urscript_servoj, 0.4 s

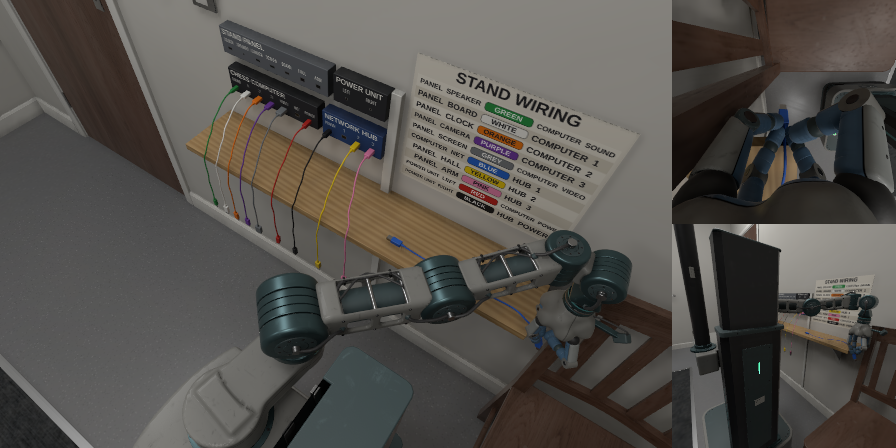R joints 99 35 82 7 40 92 143, -361 -516 775, 4 0 -100, 73 68 2, 9, tips 0 -14 158, 21 0 125, 0 14 161, -11 0 159. Torso joints 487. Base. Camera -220 66 1693, 35 -50 -80, -82 -58 0
servoj([1.7281, 0.6074, 1.4375, 0.1239, 0.7018, 1.6129, 2.4941])
rq_move(241)
set_thumb([0.000, -0.014, 0.158])
set_index([0.021, 0.000, 0.125])
set_middle([0.000, 0.014, 0.161])
set_ring([-0.011, 0.000, 0.159])
set_torso([0.487])
set_base([0.000, 0.000, 0.0000])

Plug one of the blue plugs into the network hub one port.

servoj([1.7285, 0.6069, 1.4368, 0.1250, 0.7018, 1.6127, 2.4941])
rq_move(255)
set_middle([0.000, 0.007, 0.159])
set_ring([-0.003, 0.000, 0.155])
set_base([0.000, 0.000, 0.0001])
